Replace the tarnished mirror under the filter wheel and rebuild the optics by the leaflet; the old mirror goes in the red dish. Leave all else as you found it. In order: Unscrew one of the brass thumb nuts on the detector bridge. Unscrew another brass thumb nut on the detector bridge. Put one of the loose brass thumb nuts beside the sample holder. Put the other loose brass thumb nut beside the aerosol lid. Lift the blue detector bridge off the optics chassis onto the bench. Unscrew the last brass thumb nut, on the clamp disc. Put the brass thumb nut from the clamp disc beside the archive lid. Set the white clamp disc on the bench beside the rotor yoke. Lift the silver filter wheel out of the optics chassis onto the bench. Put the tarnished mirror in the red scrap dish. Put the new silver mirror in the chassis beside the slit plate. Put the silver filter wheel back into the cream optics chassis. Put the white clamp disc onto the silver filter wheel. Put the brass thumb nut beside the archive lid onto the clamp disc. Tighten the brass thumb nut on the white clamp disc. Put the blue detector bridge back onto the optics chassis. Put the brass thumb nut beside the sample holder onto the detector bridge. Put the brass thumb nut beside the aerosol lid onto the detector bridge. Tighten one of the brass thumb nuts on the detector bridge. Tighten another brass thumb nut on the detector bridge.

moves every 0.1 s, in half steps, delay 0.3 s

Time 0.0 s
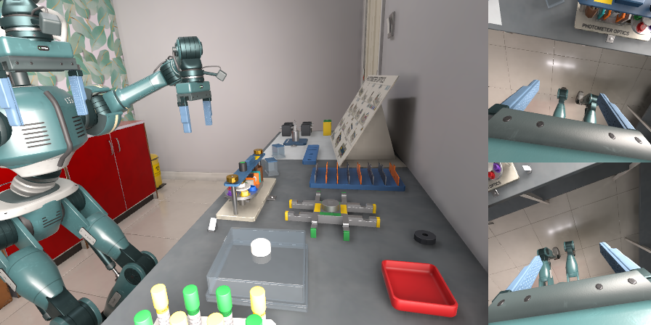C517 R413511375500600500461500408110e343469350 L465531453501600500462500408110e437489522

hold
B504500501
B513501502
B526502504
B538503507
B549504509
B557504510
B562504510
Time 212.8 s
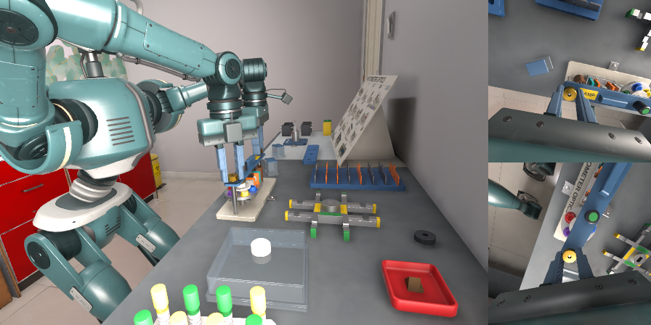C517 R490551386500600500599500515023e434471342 L507550438501600500450500413024e499498513

hold
hold
hold
R500502500500500500510 L499500502502500501510
R500502500500500500509 L499500502501500503509
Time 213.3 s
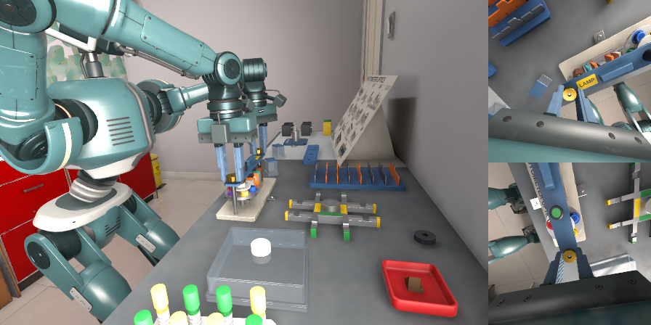C517 R490551386500600500594500466023e434467345 L507550438501600500415500447024e500500513

L500500500499498502500
hold
R500498500500474500500 L500500500500476500500
R500498500500432500500 L500500500500434500500e497488501
R500500500500402500500 L501500498500402500500
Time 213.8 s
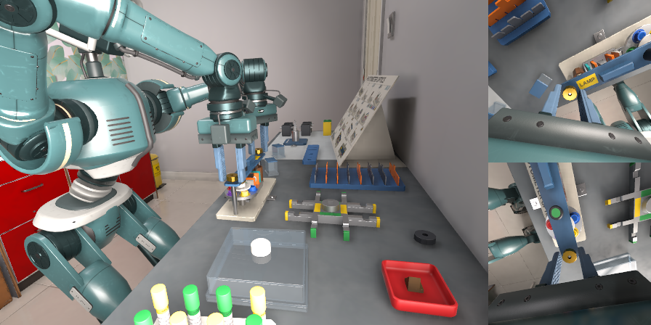C517 R490551386500600500595500468032e434467345 L506550438500600500416500446033e500500513

R500502500500392500500 L500500500501392498500
R500500500500390500500 L500500500502390501500e496484499
R500500500500390500500 L498500499500390500500
R501500498500390500500e504522484 L500500500500390500500
R500500500500390500500 L500500500500390500500
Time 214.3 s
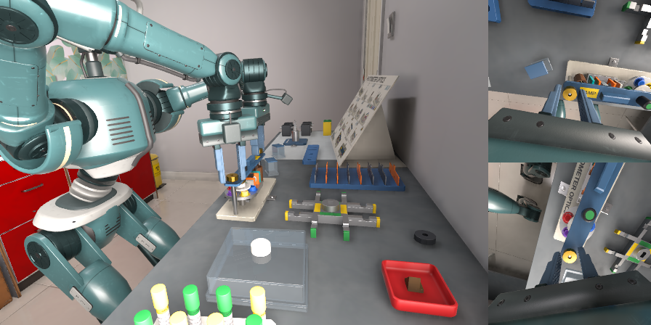C517 R490551386500600500589500546032e435474340 L506550438500600500480500402033e499497513

R500498500500392500500 L500500500500392500500e494482498
R500500500500390500500 L500500500502390501500
R500500500500390500500e504522489 L500498500502390501500
R500500500500390500500 L500500500500390500500
R500500500500390500500 L500500500501390498500
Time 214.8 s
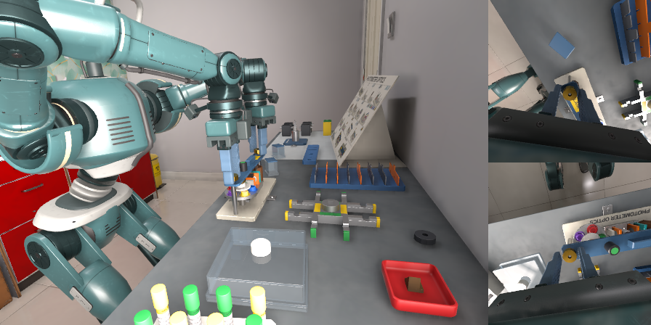C517 R490551386500600500508500600032e437481336 L506550438500600500572500431033e498493513

R500502500500390500500e503518493 L500500500503392499500e493478497
R500500500500390500500 L500500500500392500500
R500500500500390500500 L500500500500390500500
R500500500500392500500 L500500500500390500500
R500500500500392500500e502514494 L500500500502390501500e491476494
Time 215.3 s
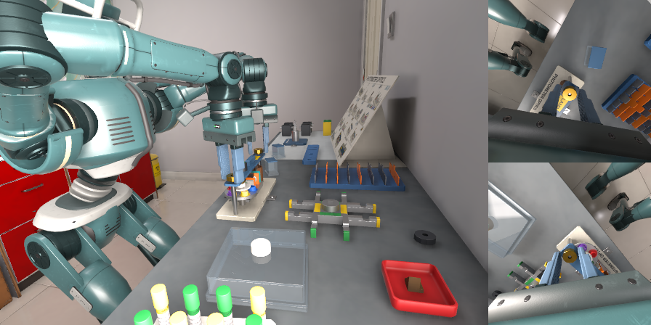C517 R490551386500600499414500552032e438486334 L506550438500600500594500534033e496488512

R500500500500390500500 L500500500502390501500
R500500500500390500500 L500498500501390498500
R500500500500390500500e502516494 L500500500501390498500
R500500500500390500500 L500500500500390500500
R500500500500392500500 L500500500500392500500e487474490
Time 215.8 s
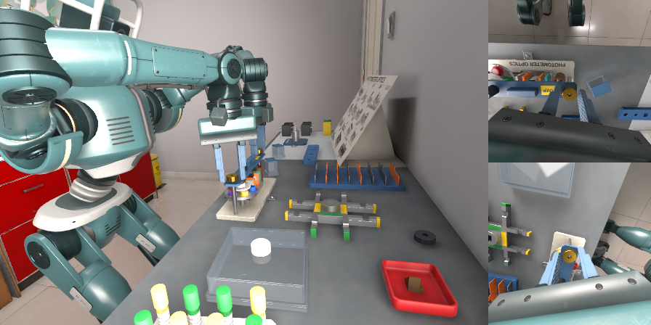C517 R490551386500600500406500465032e439491332 L506550438500600500531500595033e494483511

R500502500500390500500 L500500500502392501500
R500500500500390500500e503510499 L498500499502390501500
R500500500500392500500 L500500500500390500500
R502498501500414500500 L500500500500414500500
R500500500500458500500 L500500500500458500500
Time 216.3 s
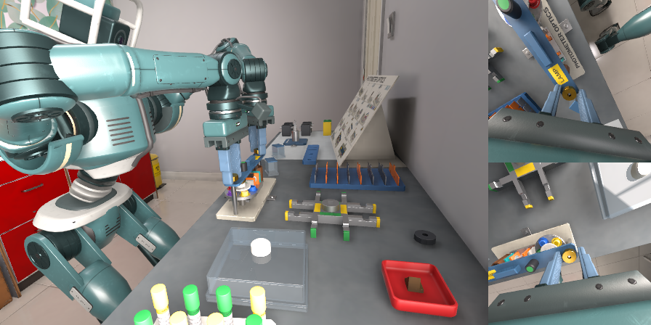C517 R490551386500600500480500402032e439495331 L506550438500600500437500577033e491476509

L500500500
hold
R500500500500500500468 L500498500500502500467
hold
hold
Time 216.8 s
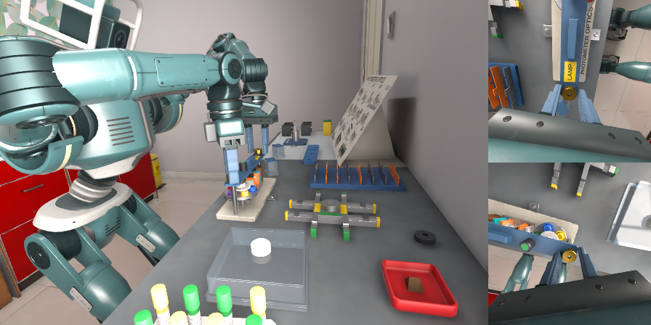C517 R490551386500600500518500402032e440497331 L506550438500600500412500547033e489474508

hold
R501500498498508499500 L500500500500508500500
R501500498500544500500 L500500500500544500500
R501500498500586500500e497484503 L500500500500584500500e510516506
R501500498500606500500 L500500500500606500500
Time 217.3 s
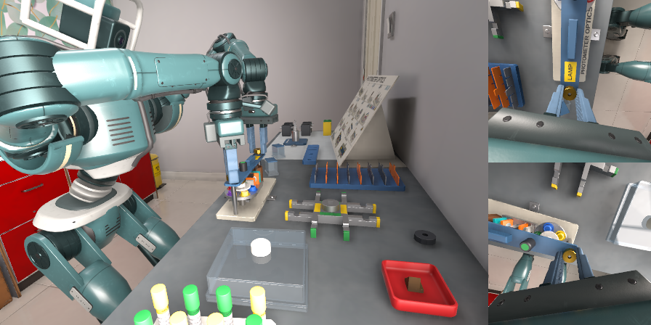C517 R490551386500600500517500401024e440497331 L507550438500600500413500549023e489474508

R500500500500610500500 L500500500500608500500
R500500500499610502500 L500500500500610500500
R500500500500610500500e496482505 L500500500498610499500
R500500500500610500500 L500500500499608502500
R500500500500610500500 L500500500499610502500e509518506
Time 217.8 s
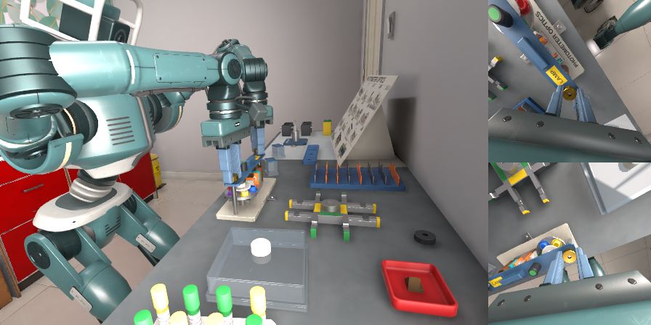C517 R490551386500600500433500426024e439493331 L506550438500600500484500599023e493480510

R501500498500610500500 L500500500497610501500
R500500500500610500500 L500500500497610501500
R500500500500610500500e495480507 L500500500497610501500
R500500500500608500500 L500500500499608502500
R500500500500610500500 L500500500499610502500e506516502
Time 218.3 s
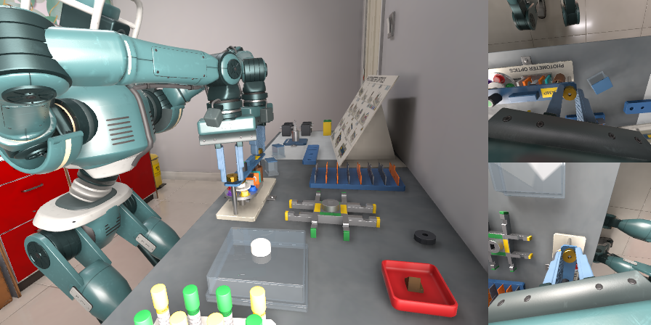C517 R490551386500600500404500527024e438489332 L506550438500600500581499558023e495486512

R500500500502610501500 L500502500499610502500
R500500500502610501500e494478509 L500500500499608502500
R500500500500610500500 L498500499499610502500
R500500500500610500500 L498500499499610502500
R500500500500610500500 L498502499499610502500e504512501
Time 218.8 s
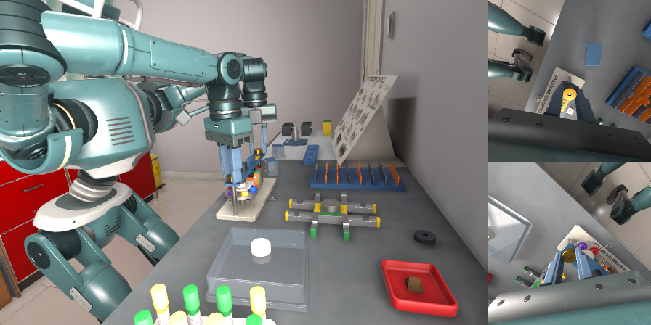C517 R490551386500600500471500596024e437483335 L507550438501600500593499463023e497491512

R500502500502610501500 L498502499499610502500
R500502500502610501500e494474515 L498502499499610502500
R500502500500610500500 L498502499499610502500
R500502500500610500500 L498502499501610503500
R500502500500610500500 L498502499501610503500
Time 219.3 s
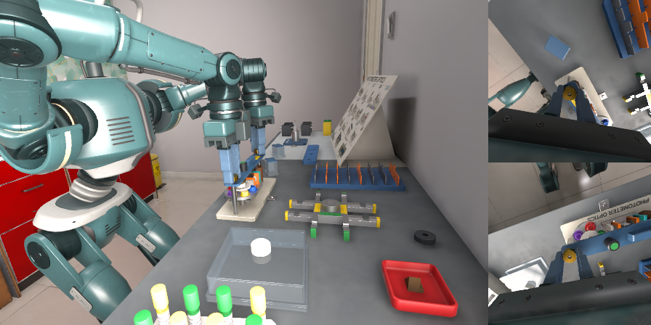C517 R490551386500600500557500582024e436477338 L507550438501600500528500404023e498495513

R500502500500610500500 L498502499501610503500e503512503
R500502500500610500500 L499502502499610502500
R500502500500602500500 L499502502499604502500
R501502498500564500500 L499502502501566503500
R501502498500526500500
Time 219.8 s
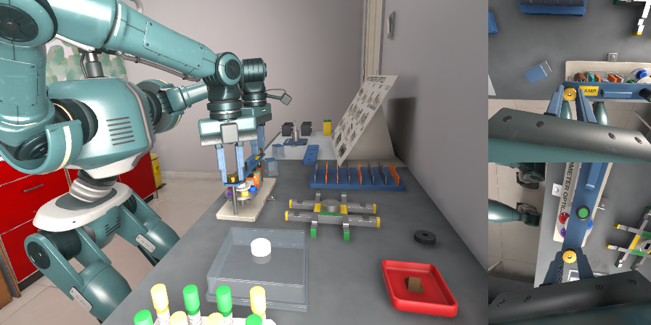C517 R490551386500600500599500486024e434470343 L507550438501600500427500431023e499499513

hold
hold
R500502500500498500510 L499502502499500502510
R500502500500498500509 L499502502499500502509
L500500500
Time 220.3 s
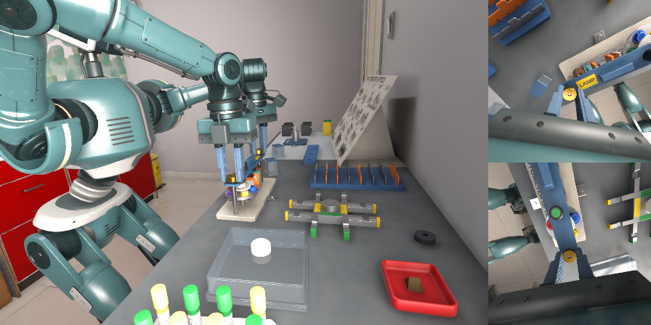C517 R490551386500600500594500466024e434468345 L507550438501600500415500447024e500500513

hold
R501500498500492500500 L499500497502492501500
R500500500500454500500e501508492 L500500500502454501500
R500498500500414500500 L500500500501414498500e496482499
R500498500500394500500 L500498500501396498500
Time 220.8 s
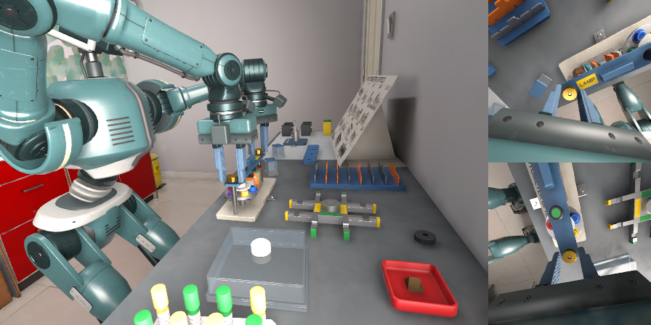C517 R490551386500600500595500469033e434469344 L506550438500600500416500446032e500500513

R501500498500392500500 L500500500500392500500
R500500500500392500500 L500500500500390500500
R500500500500392500500 L500500500500390500500e496484500
R500500500500392500500e503522486 L500500500500392500500
R500500500500390500500 L500500500500390500500
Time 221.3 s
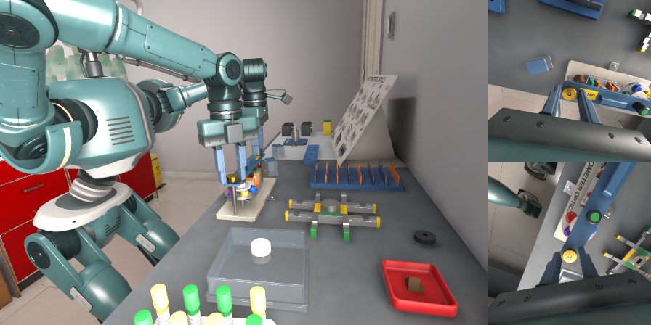C517 R490551386500600500578500563033e435475339 L506550438500600500500500400032e499497513

R500500500500388500500 L500500500502390501500
R500500500500390500500e504522489 L500500500502390501500e494480498
R500500500500392500500 L500500500500390500500
R500500500500392500500 L500500500501392498500
R500502500500390500500e504520491 L500500500500390500500
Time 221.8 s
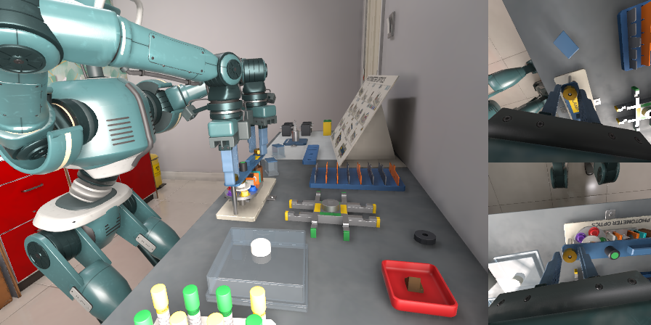C517 R490551386500600500498500600033e437482336 L506550438500600500579500439032e498493512

R500500500500390500500 L500500500500392500500
R500500500500390500500 L500500500502392501500e493478497
R500500500500390500500 L500500500502390501500
R500500500500392500500e502514494 L500498500501390498500
R499500502500392500500 L500500500501392498500
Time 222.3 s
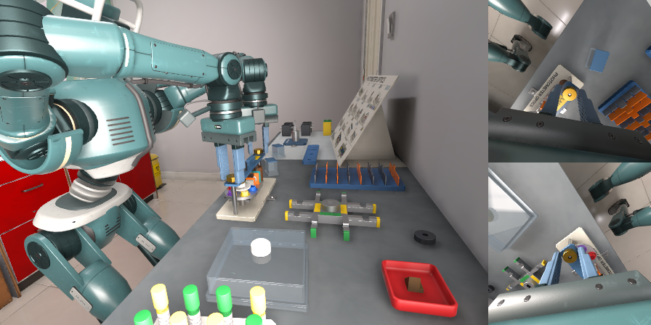C517 R490551386500600499414500551033e438487333 L506550438500600500594500534032e496488512

R500500500500390500500 L500500500500390500500
R501500498500390500500e504516495 L500500500500390500500e490476494
R500500500500390500500 L500500500502390501500
R499500502500390500500 L500500500502392501500
R500502500500390500500e503514497 L500500500500390500500
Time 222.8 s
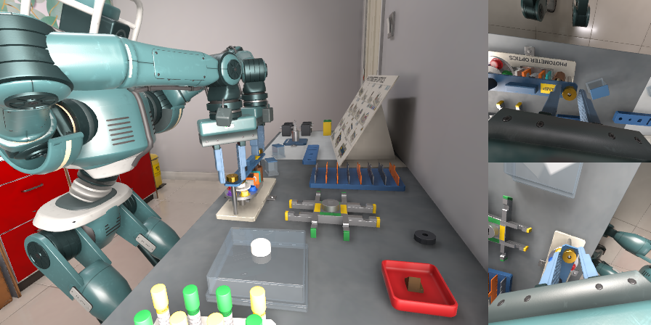C517 R491551386500600500415500447033e439492332 L506550438500600500512500599032e494483511

R502500501500392500500 L500500500501390498500
R500498500500390500500 L500500500502390501500e484470487
R500500500500398500500 L500500500500400500500
R501500498500436500500 L500498500500436500500
R500500500498476499500 L500500500500476500500
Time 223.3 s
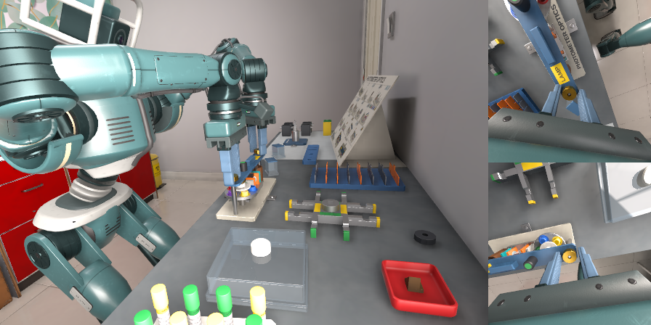C517 R490551386500600500490500401033e440496331 L506550438500600500429500570032e491476509

L501500498500496500500
R500500500500500500500 L500500500
hold
R500500500500500500467 L500500500500500500468
hold
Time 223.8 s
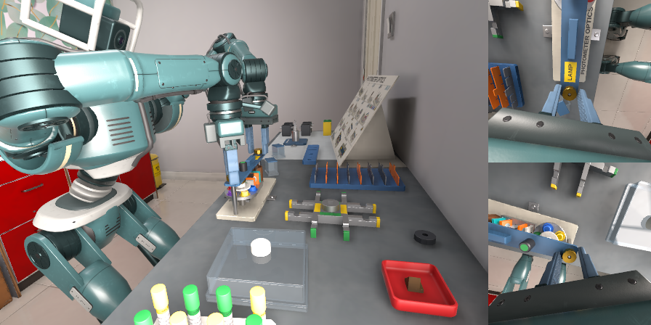C517 R490551386500600500519500402033e440497331 L506550438500600500412500547032e489474508

hold
hold
R501500498500508500500 L500500500500508500500
R501500498500546500500e497488501 L500500500500546500500
R500500500500586500500 L500500500500586500500
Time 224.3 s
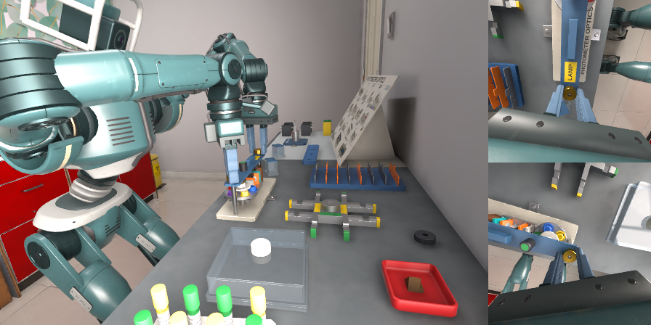C517 R490551386500600500518500402024e440497331 L507550438500600500412500547024e489474508

R500500500500606500500 L500500500500604500500
R500500500500608500500e497484503 L500500500500608500500
R500500500502610501500 L500500500500610500500
R500500500502610501500 L500500500499610502500
R500500500500610500500e496482505 L500500500499610502500
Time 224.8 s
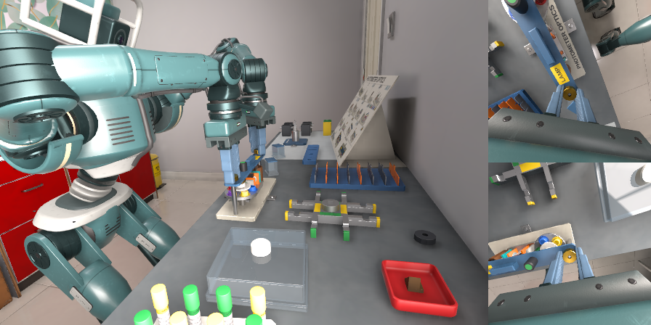C517 R490551386500600500441500419024e439494331 L506550438500600500474500597024e492479510

R500500500500610500500 L500500500497610501500
R500500500500610500500 L500500500497610501500e507516505
R500500500500610500500 L500500500497610501500
R500500500500610500500 L500500500497610501500
R500500500500610500500e495480507 L500500500497608501500
